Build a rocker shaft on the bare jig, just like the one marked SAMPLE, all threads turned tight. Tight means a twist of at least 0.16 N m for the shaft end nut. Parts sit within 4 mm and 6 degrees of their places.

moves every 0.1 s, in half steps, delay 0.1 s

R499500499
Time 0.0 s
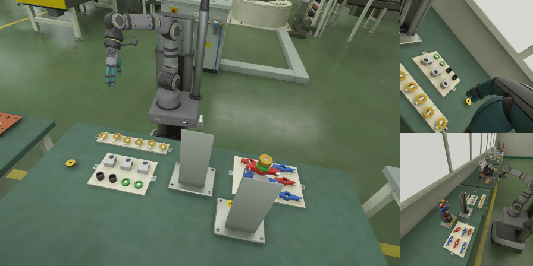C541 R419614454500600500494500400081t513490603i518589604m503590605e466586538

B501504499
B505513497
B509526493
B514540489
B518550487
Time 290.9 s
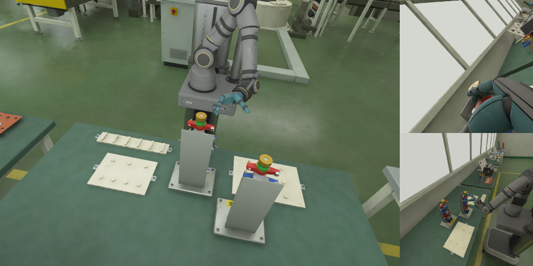C541 R532597390508500400400500492081t515491604i518590604m503590605e539541487

R494498500503500500500t498509501i500492501m500495500
R487498502509498503500t499515501i500487501m500490499
R479496505518496504500t499516501i500486501m500489500
R468494508528492508500t500512500i500488500m500488500
R461492509538490509500t500506500i500495500m500488500
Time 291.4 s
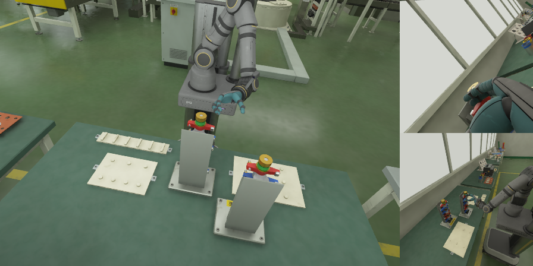C541 R530597390509505401400499491061t513505604i518576605m503579605e537539488

R454492511543490511500t500504500i500496500m500495500
R451492511547488512500i500497500m500495500
R449492512550488512500t500507500m501500500
R449492512550488512500t500501500i500499500m500499500e353498528
R451492511550488512500i500499500m500498500
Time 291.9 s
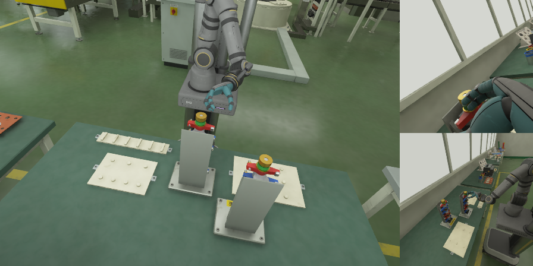C541 R522597393515535407402496483045t513512604i518569605m504570605e514533492

R451492508548486513500m500498500
R451494502548486513500
R450494497550486512500t500499500
R450492491550488512500
R453492485550488512500
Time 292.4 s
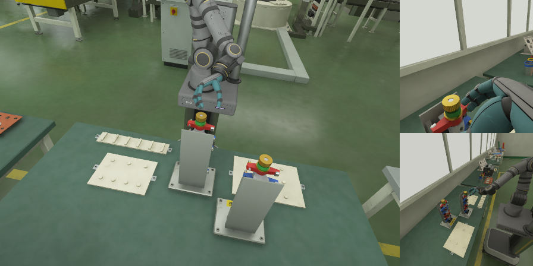C541 R513596394518563425404495473046t513510604i518568605m504569605e493536497

R456494480550488512500e488504489
R461496477548486513500
R470498474544488512500
R480502469536490509500
R491508461523494505500
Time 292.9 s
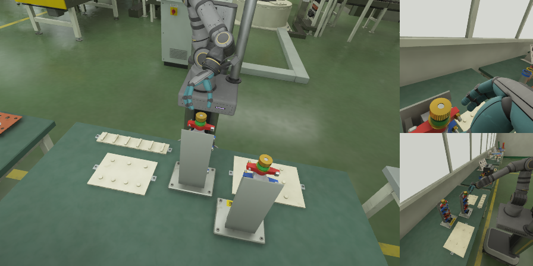C541 R505596391517585449406497465046t513510604i518568605m504569605e491536496

R501512453e570488462
R508510449e553494457
R510508455e523502459
R508504469
R503504483499500501500
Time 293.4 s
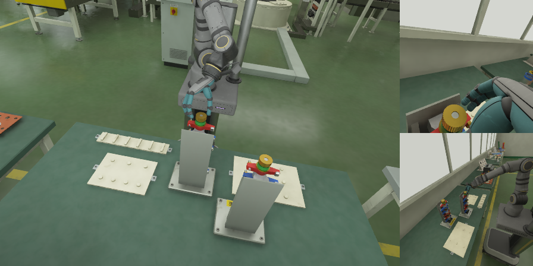C541 R506598383516589456407499463046t513510604i518568605m504569605e500535488

hold
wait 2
R500500500
hold
hold
R500500500
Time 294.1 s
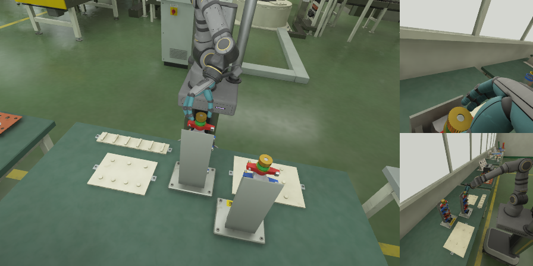C541 R506599382516588456407498463046t513510604i518568605m504569605e500535486

hold
R500500500
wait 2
Rt500505500i500495500m500495500
Rt500511500i500489500m500489500
Rt500509500i500491500m500491500
Rt501508499i500496499m500498499
Rt501517495i500491497m500497498
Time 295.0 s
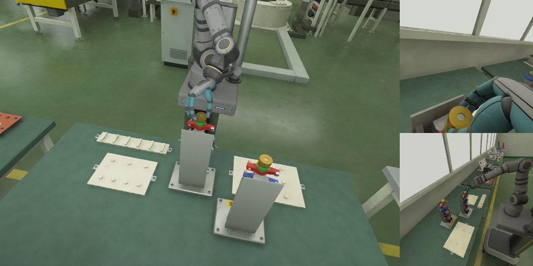C541 R507599382516588456407498463031t513517605i518560606m504560605e500535486

Rt503528490i499483494m500493497
R499500499500506500500t503529489i499482494m500492497
R497498500500522500500t503530489i499480494m500491498
R499498499500536500500
R500500500500548500500
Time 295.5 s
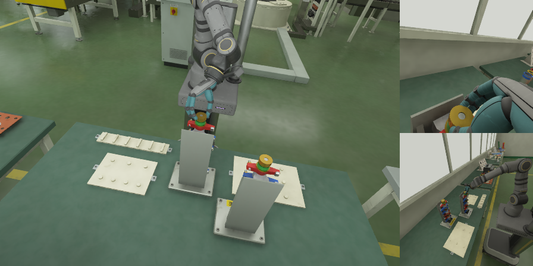C541 R507599382514588455405498467026t511520604i517559605m503559604e500536485

R500500500500552500500t505530489
R500500500500554500500t507529489i500481494
R500500500500554500500t507527490i500482494
R500500500500556500500t508526491i499483495m500492497e493538427
R500500500500556500500t509525492i498484495
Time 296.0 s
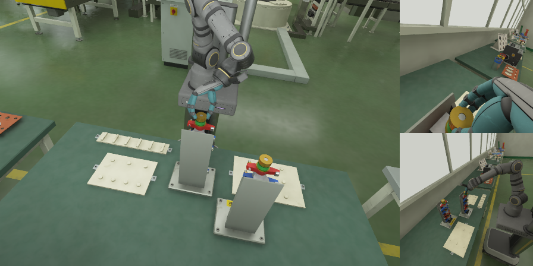C541 R507599382500588453400499497026t508520604i519558605m503559605e497540474

R500500500500556503500t510524492i498485495
R500502500500556503500t510523493m500492497
R500502500500556503500t511522493i499486495
R500502500500556500500m500493497e510550432
R500502500500554500500e496568427
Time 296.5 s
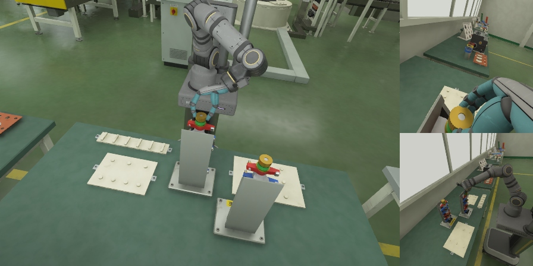C541 R507599382482588457406498535026t507520604i518559605m503559605e498547461

R496502499500548500500t512525492i498483495m501493498e487570432
Rt513528490i498480494m501492498
Rt510530488i499480493
Rm500492497
Rt510529489i499482494
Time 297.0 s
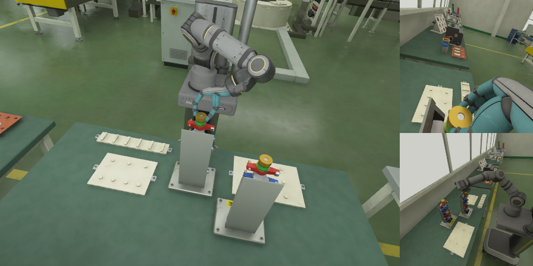C541 R507599382472588462417498556026t511520604i518558605m504558604e497557451

hold
R494500500499502499500t510528490i498483494m500494498
Rt510526491i498484495
Ri498485495m500495498
Rt510525492
Rt506514497i499492498m500497499
Rt500501500i500499500m500499500
Rt500499500i501501500m500501500
Rt500499500i501502500m500502500
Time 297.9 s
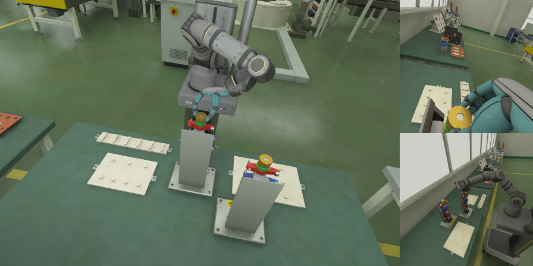C541 R507599382472588462418498557028t511518604i517559605m503558604e497557450

R496500499500500500500t501499500i500503500m500503500
Ri500503500m500503500
R499500499t502493500i500508500m500508501
Rt503493500i500506500
hold
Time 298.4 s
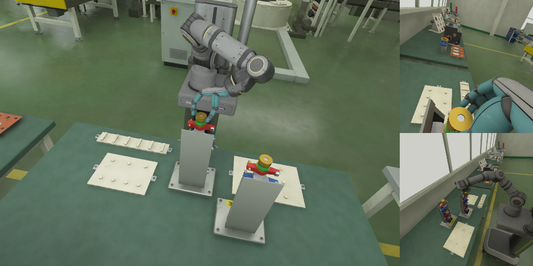C541 R507599382472588462418498557040t511512604i518565605m503564605e497557450

Rt501499500
R500498500500494500500t500501500
R500498500500480500500t500502500
R499498501500466500500
R496498501500454500500
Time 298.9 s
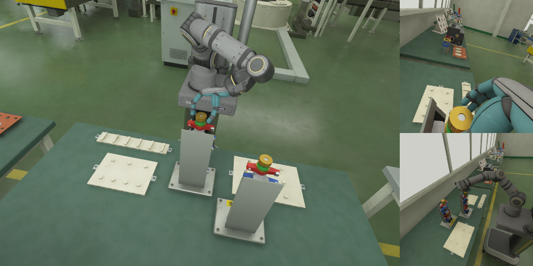C541 R507599382474588461415498553044t513510604i518567605m503567605e497557451

R496500501500450500500
R496498501500448500500
R496500501500448500500
R496500501500448500500
R496498501500448500500
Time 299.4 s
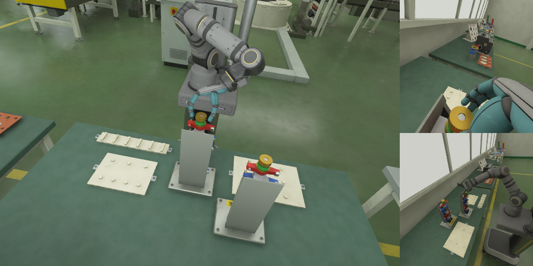C541 R507599382486588455404498527044t513511604i518567605m503567605e490552459

R496498501500448500500
R497498500500456500500
R497500500500470500500
hold
hold
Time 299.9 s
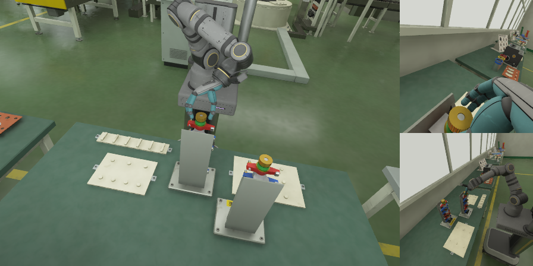C541 R507599382501588453400498495044t513511604i518567605m503567605e484548467

hold
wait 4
R496500499
hold
hold
hold
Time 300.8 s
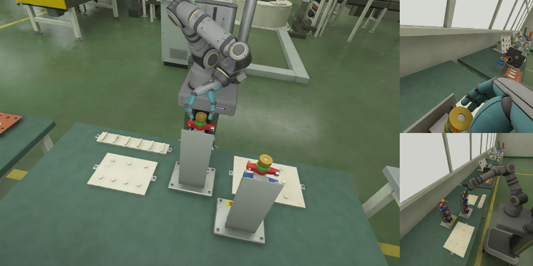C541 R507599382501588453400498493044t513511604i518567605m503567605e483548468

hold
Rt500505500i500495500m501495500
Rt500511500i500490500m501490500
Rt500504500i500498500m500499500
Rt501513498i500493499m500497499
Rt502523494i499488497m500495498
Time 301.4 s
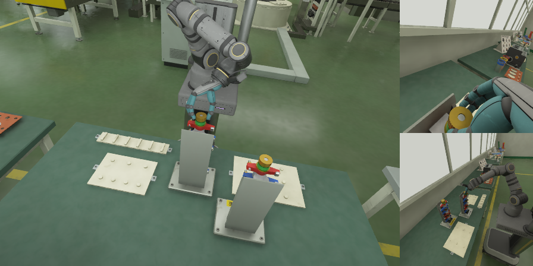C541 R507599382501588453400498493033t513516605i518561605m504562605e483548468

Rt503530489i499482494m500491497
hold
Rt503530489i499480494m500490498
R496498501500508500500i499481494
R497498500500522500500m501491498
R499498501500536500500
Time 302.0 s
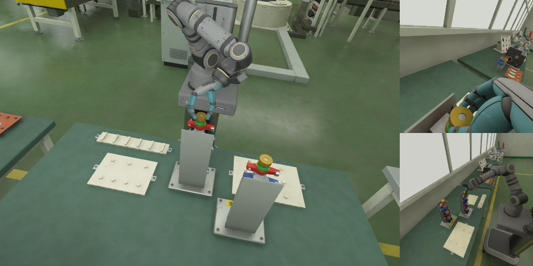C541 R507599382501588453400498493026t513519604i518558605m503558604e483548468

R499500501500546500500t504529489i499483494m501492497
R501500501500550500500t505527490i499484495m500493497
R500500500500552500500t506526491i500485495
R500500500501554501500m500493498
R500500500501554501500t508525492
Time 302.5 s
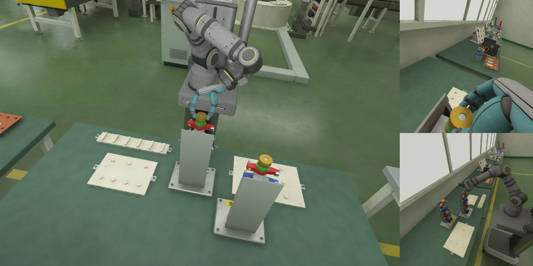C541 R507599382488588454403499523026t508520604i519558605m503559605e489551461

R499500499501554501500
R497502500500554500500t512524492m500491497
R496502501500546500500
R494502500499532501500t515523493i497485495m500492497
Rt512525492
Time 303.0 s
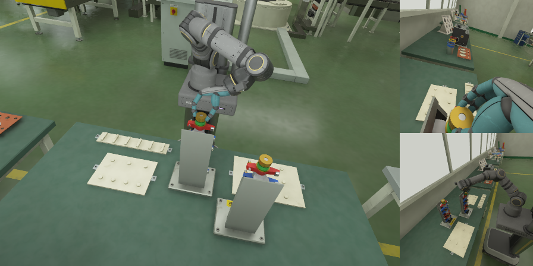C541 R507599382475589461415499553026t510520604i520557605m503559605e496556452

Rt510527491i497485495m500492497
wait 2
Rt509523493i498488496m500493498
Rt504509498i499495499m500497499
Rt500499500i500501500m500501500
Rt500499500
Rt500499500i500502500m500502500
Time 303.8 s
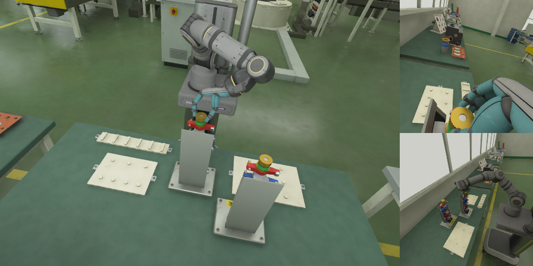C541 R507599382472588462418498557029t510517604i519558605m503559604e497558450

Rt500499500i500502500m500503500
Rt501496500i500505500m500506500
Rt502493500i499507501m500507501
Rt503494500i499506500
Rt502498500i499504500
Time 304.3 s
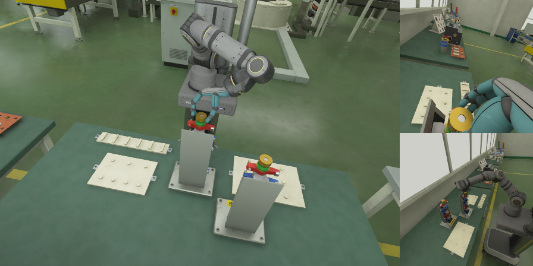C541 R507599382472588462418498557039t511512604i519563605m503565605e497558450

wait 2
Rt500501500
hold
R504496507
R515488522e507482513
R523478539500498500500e506468525
R528472555500492500500e499458541
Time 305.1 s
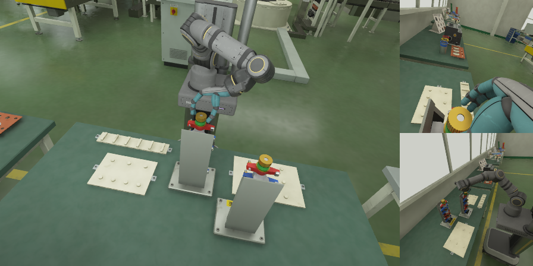C541 R507599383472588462418498557044t513511604i518567605m503568605e497557451

R522470563501482499500e491446558
R513472568501470499500e487432585
R503472569501460499500e491424611
R496474571500452500500
R493476571501450501500
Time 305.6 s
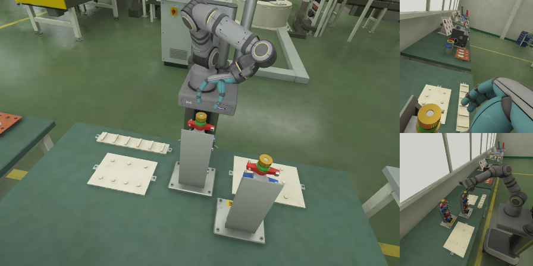C541 R511593394478588458411499546044t513511604i518567605m503568605e496546463

R493482568501450501500
R496486562503454503500
R494488552504462501500
R494488538501474501500
R495490523500484500500
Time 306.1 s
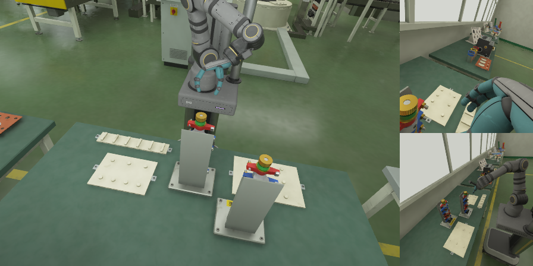C541 R511590406491588454401498516044t513511604i518567605m503568605e491538485

hold
hold
R499498499
hold
hold
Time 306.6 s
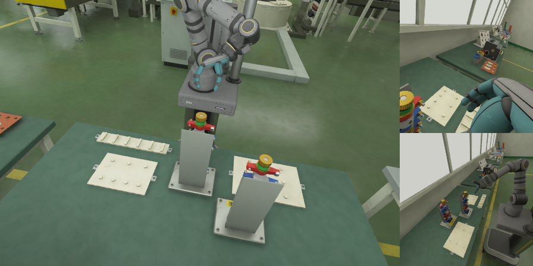C541 R511589409494588453400498509044t513511604i518567605m503568605e486539487

hold
hold
hold
hold
hold
